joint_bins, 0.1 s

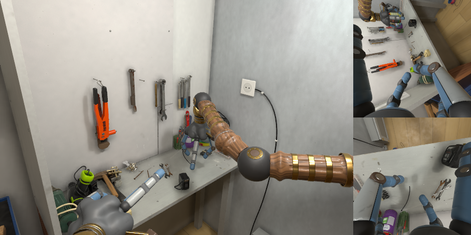R joints -38 80 71 69 -71 -102 -63, 849 -143 96, 4 1 -100, 80 60 4, 66, tips 0 -43 179, 146 0 158, 0 42 178, -145 0 158. L joints 77 39 -37 126 87 -92 20, 601 410 250, 68 -59 -44, -68 -27 -69, 15, tips 0 17 179, 146 0 157, 0 -17 179, -141 0 162. Torso joints 135. Camera 144 607 694, 70 -61 -37, -65 -76 2

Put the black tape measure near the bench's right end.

121 126 127 132 128 126 118 86 128 128 128 128 128 128 128 128 128 128 128 128 128 128 128 128 128 128 128 20 128 128 128 128 128 128 128 128 128 128 128 128 128
